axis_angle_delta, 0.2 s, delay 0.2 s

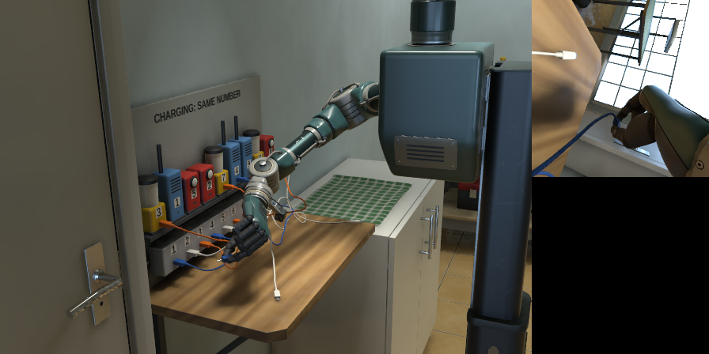R 436 83 110, 45 70 -55, -85 52 -4, 0, tips 16 36 123, 16 58 125, 7 45 63, -10 43 56, -22 42 50. Base. Camera -146 1043 625, 43 -85 -29, -90 -44 -3

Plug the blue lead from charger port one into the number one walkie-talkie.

position: 1.6 -1.3 3.5; rotation: 0.33 0.21 -0.92 27.4; gripper: 0.1; thumb: 0.2 2.0 -0.8; index: 0.4 -2.3 -1.0; middle: 0.0 -0.1 0.1; ring: 0.0 0.0 0.0; little: 0.1 0.0 0.0
